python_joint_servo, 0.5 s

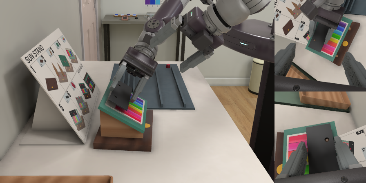R joints -35 74 -2 54 -100 -6 -125, 646 252 134, 58 54 -60, 81 -30 51, 54. L joints 35 13 59 49 -123 -62 -167, 548 328 252, 54 -53 -66, -77 2 -64, 94. Torso joints 718. Base. Camera 826 981 443, -26 -89 -38, -96 28 1
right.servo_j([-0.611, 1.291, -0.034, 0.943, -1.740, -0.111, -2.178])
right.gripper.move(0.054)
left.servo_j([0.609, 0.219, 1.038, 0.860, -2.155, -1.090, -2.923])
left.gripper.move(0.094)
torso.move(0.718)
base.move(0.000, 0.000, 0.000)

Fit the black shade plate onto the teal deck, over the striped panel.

right.servo_j([-0.603, 1.316, -0.016, 0.898, -1.717, -0.116, -2.208])
right.gripper.move(0.045)
